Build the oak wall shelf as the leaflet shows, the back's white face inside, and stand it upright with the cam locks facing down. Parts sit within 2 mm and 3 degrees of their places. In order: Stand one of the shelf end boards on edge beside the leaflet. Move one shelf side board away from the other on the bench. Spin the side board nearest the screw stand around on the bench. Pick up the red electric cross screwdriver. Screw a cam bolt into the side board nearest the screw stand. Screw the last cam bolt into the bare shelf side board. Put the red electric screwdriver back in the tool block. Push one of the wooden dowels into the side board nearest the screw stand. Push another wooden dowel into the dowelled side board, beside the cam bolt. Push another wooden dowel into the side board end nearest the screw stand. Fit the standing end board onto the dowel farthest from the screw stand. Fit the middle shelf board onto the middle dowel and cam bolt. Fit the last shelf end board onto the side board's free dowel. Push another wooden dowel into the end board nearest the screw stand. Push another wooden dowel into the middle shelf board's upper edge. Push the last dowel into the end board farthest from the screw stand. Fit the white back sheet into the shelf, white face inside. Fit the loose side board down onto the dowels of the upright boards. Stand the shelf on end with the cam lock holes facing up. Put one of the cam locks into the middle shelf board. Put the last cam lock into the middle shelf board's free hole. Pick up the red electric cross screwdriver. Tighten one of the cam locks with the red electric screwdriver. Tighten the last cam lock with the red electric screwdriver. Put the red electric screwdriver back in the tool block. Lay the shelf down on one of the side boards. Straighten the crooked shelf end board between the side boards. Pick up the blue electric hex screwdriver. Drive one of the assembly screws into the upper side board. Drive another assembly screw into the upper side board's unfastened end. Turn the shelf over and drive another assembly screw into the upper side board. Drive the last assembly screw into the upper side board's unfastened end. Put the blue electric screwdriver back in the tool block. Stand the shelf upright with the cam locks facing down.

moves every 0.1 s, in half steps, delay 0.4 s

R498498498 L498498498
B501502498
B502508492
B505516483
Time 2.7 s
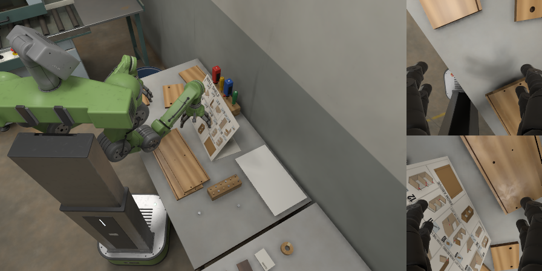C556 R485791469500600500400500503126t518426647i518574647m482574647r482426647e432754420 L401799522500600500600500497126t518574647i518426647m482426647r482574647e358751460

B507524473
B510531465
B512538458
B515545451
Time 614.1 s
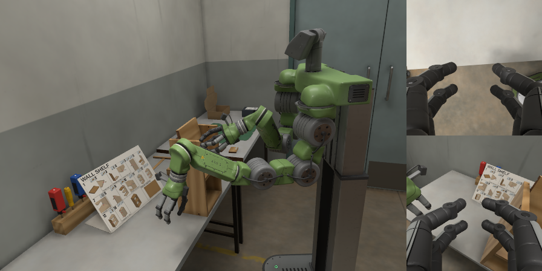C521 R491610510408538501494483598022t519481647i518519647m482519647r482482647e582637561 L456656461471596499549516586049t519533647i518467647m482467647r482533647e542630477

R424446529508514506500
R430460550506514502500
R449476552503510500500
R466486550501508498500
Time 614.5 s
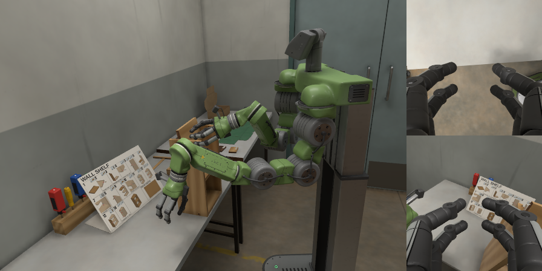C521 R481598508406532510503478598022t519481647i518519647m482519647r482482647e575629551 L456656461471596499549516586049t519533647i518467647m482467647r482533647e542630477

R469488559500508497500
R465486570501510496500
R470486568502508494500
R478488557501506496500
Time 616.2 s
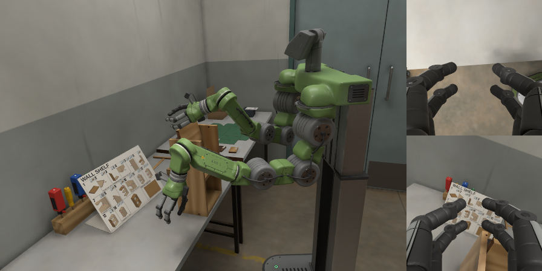C521 R459588533410534527518472594022t519481647i518519647m482519647r482482647e559619553 L456656461471596499549516586049t519533647i518467647m482467647r482533647e542630477

R487488574501506493500
R492488568501506493500
R496492563499506494500
R498492580501508493500
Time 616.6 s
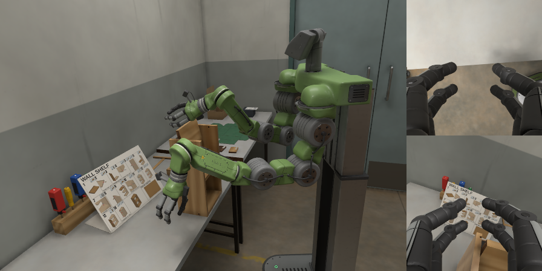C521 R457587538411536529520472594022t519481647i518519647m482519647r482482647e557618555 L456656461471596499549516586049t519533647i518467647m482467647r482533647e542630477

R500494597500508490500e477498535 Le497498500
R503498596499506489500e480498538
R504500585500504490500e487496536
R505500571499504492500e491496531
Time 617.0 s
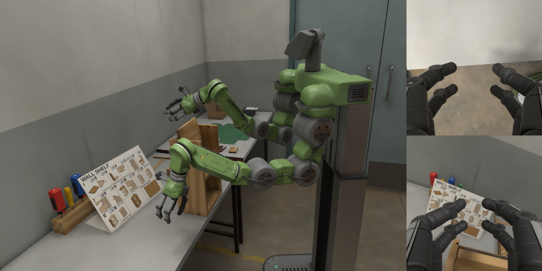C521 R454586553415540533522471593022t519481647i518519647m482519647r482482647e554616560 L456656461471596499549516586049t519533647i518467647m482467647r482533647e542630477

R508502565499504492500
R512506578500504490500
R514512595500504487500
R516514596497502488500
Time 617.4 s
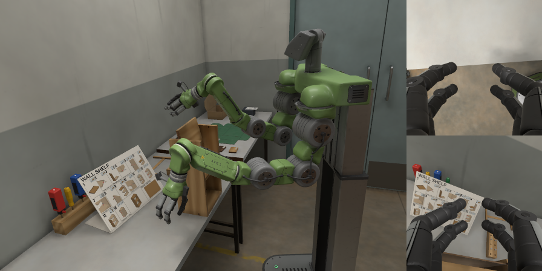C521 R454585572419546537524469592022t519481647i518519647m482519647r482482647e551615568 L456656461471596499549516586049t519533647i518467647m482467647r482533647e542629477

R516514586497502488500
R514514570499502489500
R513510558499502492500
R517516569500502490500
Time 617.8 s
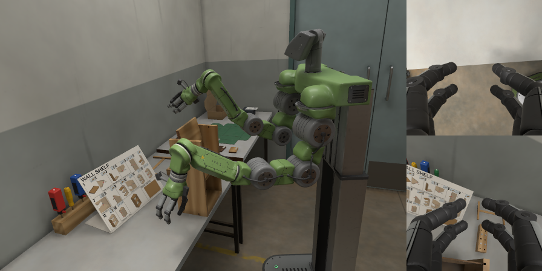C521 R456587589424553539524467591022t519481647i518519647m482519647r482482647e550615576 L456656461471596499549515586049t519533647i518467647m482467647r482533647e542630477

R522524589498500486500
R525530601497500485500
R525530604497500485500
R523526587497500488500
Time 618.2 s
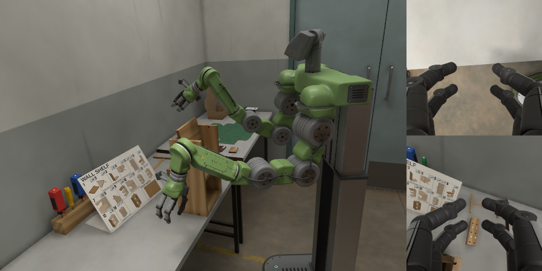C521 R458591605429559538522467592022t519481647i518519647m482519647r482482647e551614584 L456656462471596499549516586049t519533647i518467647m482467647r482533647e542630477

R521522567499500489500
R518522558500500490500
R517522556499500492500
R519526563499500489500
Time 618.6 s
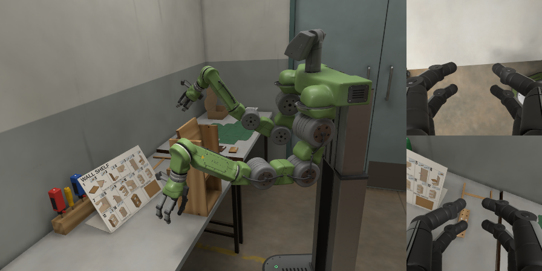C521 R463597625436567537518466592022t519481647i518519647m482519647r482482647e553614595 L456656461471596499549516586049t519533647i518467647m482467647r482533647e542630477

R523528571497500488500
R520524565497500490500
R518520552499500492500
R517522549499498492500
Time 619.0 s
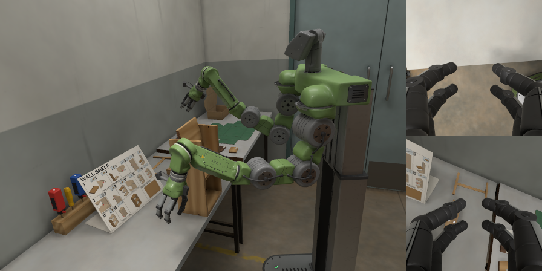C521 R466602639441572536515466593022t519481647i518519647m482519647r482482647e554614601 L456656461471596499549516586049t519533647i518467647m482467647r482533647e542630477

R518524552499498492500
R513516536499500494500
R507504513
hold
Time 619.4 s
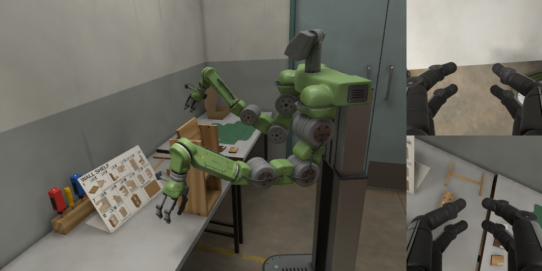C521 R470608652447577535512466593022t519481647i518519647m482519647r482482647e555613608 L456656462471596499549516586049t519533647i518467647m482467647r482533647e542630477

hold
Re468530515
hold
R502498497
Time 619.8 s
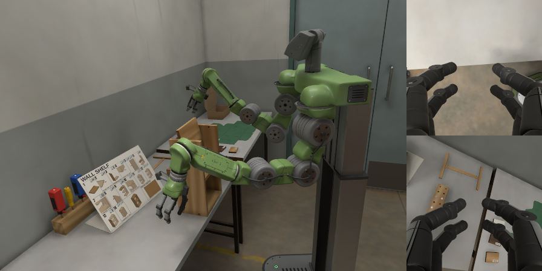C521 R472612660450580534510467594022t519481647i518519647m482519647r482482647e555613611 L456656462471596499549516586049t519533647i518467647m482467647r482533647e542630477

R501498496 L501498498
R502498497
Re468530515
Re468530515 L503500500
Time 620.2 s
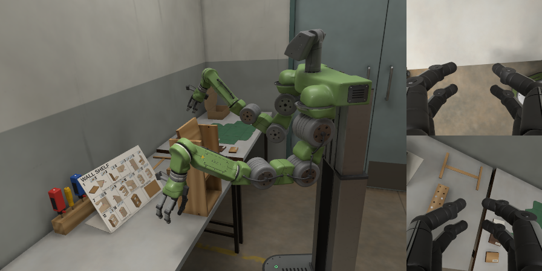C521 R472612660450579534510466594022t519481647i518519647m482519647r482482647e555613611 L456656462471596499549516586049t519533647i518467647m482467647r482533647e542630477

hold
R503496500 L503496500
R503488500e497488500 L503488500e497488500
R501476498e497476500 L503476500e497476500
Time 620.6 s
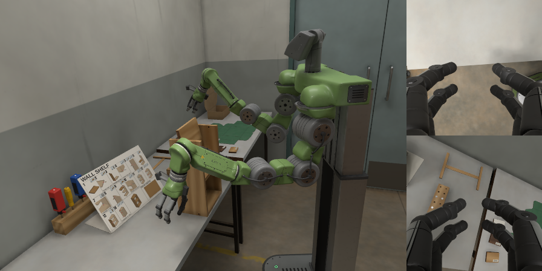C521 R472612659450579534510466594022t519481647i518519647m482519647r482482647e555613611 L456656461471596499549516586049t519533647i518467647m482467647r482533647e542629477

R504462498e497464500 L503462500e497464500
R504452498e494454501 L503452500e496456499
R503446500e494448501 L503446500e496450499
R503450500e494450501 L503450500e496450499
R503452500e497452500 L503452500e497452500
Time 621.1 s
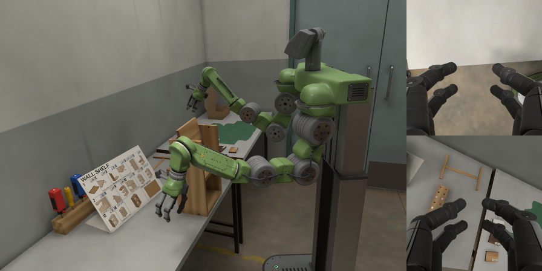C521 R472609659450579534510466594022t519481647i518519647m482519647r482482647e555610611 L456653461471596499549516586049t519533647i518467647m482467647r482533647e542627477

R503454500e497454500 L503454500e497454500
R503456500e497458500 L503456500e497456500
R503458500e497458500 L503458500e496458499
R503458500e497458500 L501458498e496458499
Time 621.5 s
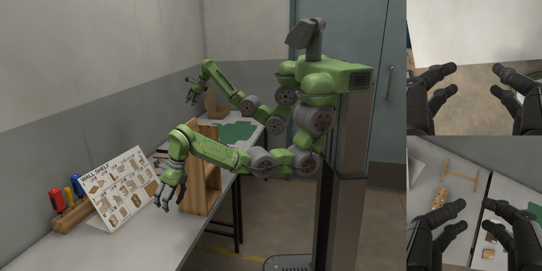C521 R472598659450580534510467594022t519481647i518519647m482519647r482482647e555600611 L456643461471596499549516586049t519533647i518467647m482467647r482533647e542617477

R503456500e496458499 L501456498e496458499
R504458498e496460499 L503460500e498460499
R502460497e496460499 L503460500e498460499
R501460498e497460500 L503460500e497460500
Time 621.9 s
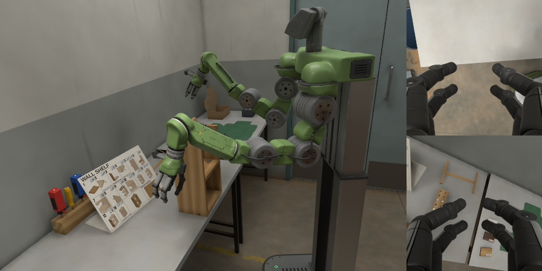C521 R472589659450580534510467594022t519481647i518519647m482519647r482482647e555590611 L456633461471596499549516586049t519533647i518467647m482467647r482533647e542607477

R503458500e497460500 L503458500e497460500
R504464501e497464500 L503466500e498464499
R503476500e501472498 L503476500e500472500
Re498486499
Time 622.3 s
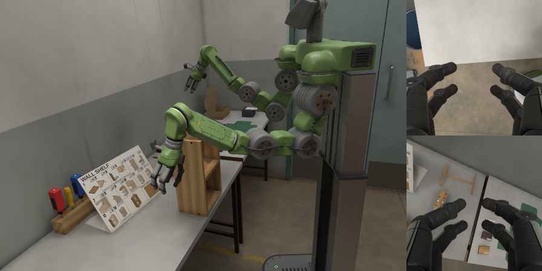C521 R472580659450580534510467594022t519481647i518519647m482519647r482482647e555582611 L456624461471596499549516586049t519533647i518467647m482467647r482533647e542599477

Re497496500 Le498496499
hold
hold
B501501499
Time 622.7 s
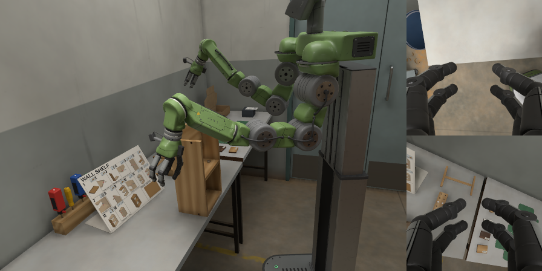C521 R472573659450580534510466594022t519481647i518519647m482519647r482482647e555574611 L456617461471596499549516586049t519533647i518467647m482467647r482533647e542591477

B505505495
R504496498 B512510489
B518515482
R493500492501500498500 B524520477
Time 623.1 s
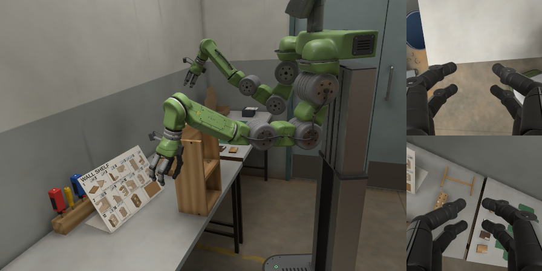C521 R472573659450580534510467594022t519481647i518519647m482519647r482482647e555574611 L456617461471596499549516586049t519533647i518467647m482467647r482533647e542591477

B529525472
B535529467
B540532462
B544535458
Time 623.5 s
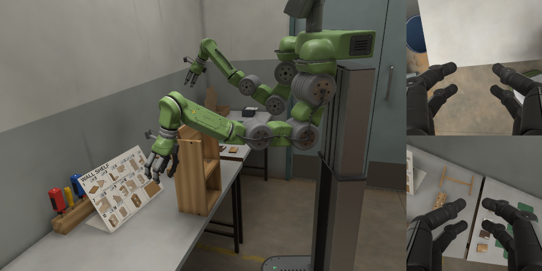C521 R473573661450579535513467593022t519481647i518519647m482519647r482482647e553574609 L450616464471596500552516584049t519533647i518467647m482467647r482533647e536591476

B547538454
B550540451
B553542449
B555544448
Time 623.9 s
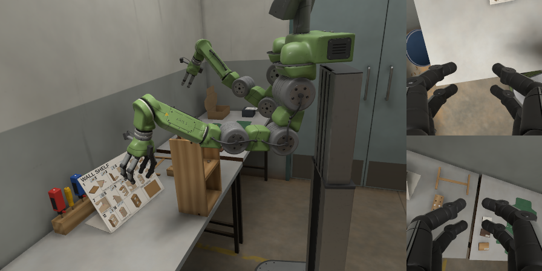C521 R469573662455580540522466592022t519481647i518519647m482519647r482482647e545574604 L428617468471596503560516579049t519533647i518467647m482467647r482533647e515591473

B556545447
B556544446
R503498500 B555543447
B554543448
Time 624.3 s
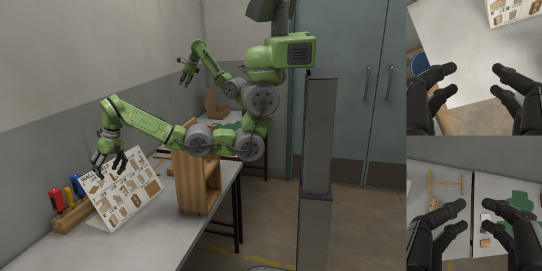C521 R466573667461580546535466587022t519481647i518519647m482519647r482482647e533574598 L397617481472596507570516569049t519533647i518467647m482467647r482533647e484591473

B552542450
B550540452
B547537455
B543535459
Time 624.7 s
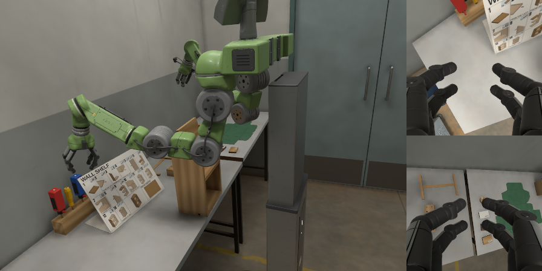C521 R462573672469580552548466581022t519481647i518519647m482519647r482482647e518574594 L365618499474596511581515557049t519533647i518467647m482467647r482533647e450591478

B538531463
B533527468
B528523472
L508494499 B522519478
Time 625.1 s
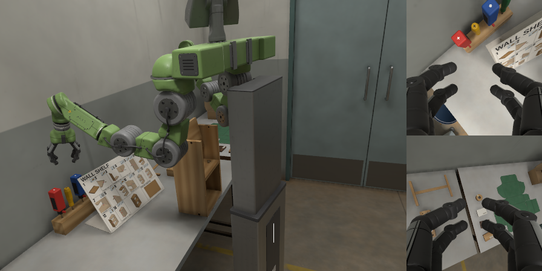C521 R460573677477580556560466573022t519481647i518519647m482519647r482482647e504574592 L339617521476596515588516545049t519533647i518467647m482467647r482533647e420591487

B516514483
B510509490
B505504496
hold
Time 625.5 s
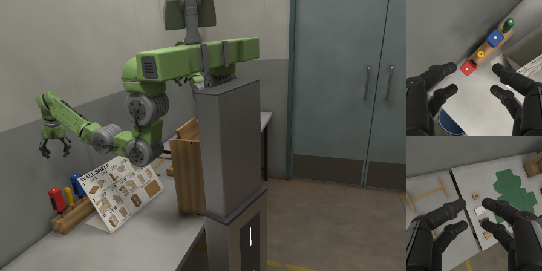C521 R459573681483580558567466566022t519481647i518519647m482519647r482482647e495574592 L323618538477596517592515536049t519533647i518467647m482467647r482533647e401591496

hold
hold
hold
hold
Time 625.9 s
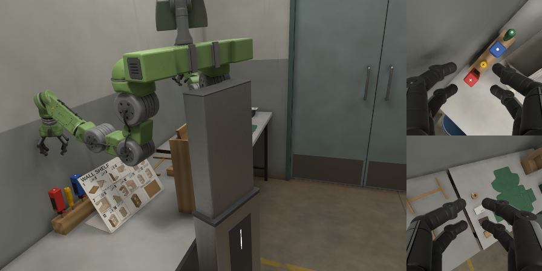C521 R459573683485580559569466564022t519481647i518519647m482519647r482482647e491574592 L318617544478596518593515533049t519533647i518467647m482467647r482533647e394591499

hold
hold
hold
hold
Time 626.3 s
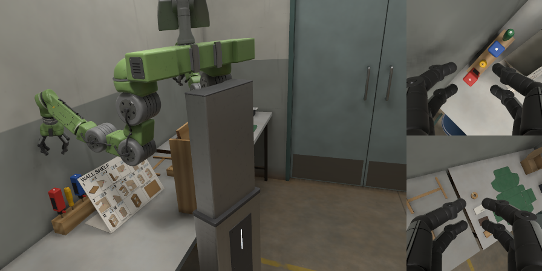C521 R460573683485580559569466564022t519481647i518519647m482519647r482482647e491574592 L319617544477596518593516533049t519533647i518467647m482467647r482533647e394591500

R524514511497498498500e504510518 L502524491498498496500e498498503
R546532526492498494500 L501550486495496491500e493512499
R563544540489498491500 L500554484493494489500
R569544544489498491500e523508539 L497544488495496491500e493504502
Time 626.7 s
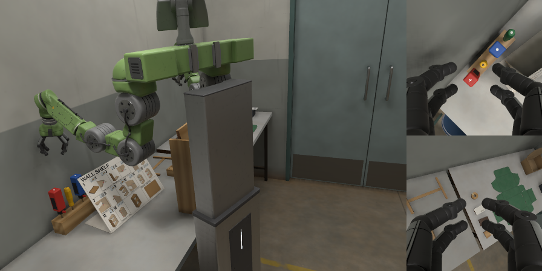C521 R459573683485580558569466564022t519481647i518519647m482519647r482482647e491574592 L318617544478596518593516533049t519533647i518467647m482467647r482533647e394591500

R567540540491496493500 L492552484493496489500
R558532530492498494500 L490566477491496488500
R534516514495500496500 L489570476490496487500
R512502501500500497500 L486568476490496487500
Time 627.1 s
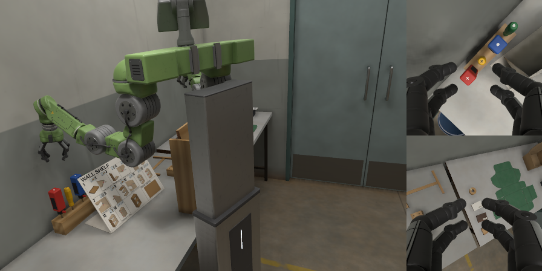C521 R468579688487583554567467567022t519481647i518519647m482519647r482482647e494575597 L318625541482597515593512535049t519533647i518467647m482467647r482533647e393593499

L486554479493496489500
L490542477493498492500
L490538467494498495500
L489538459494498495500
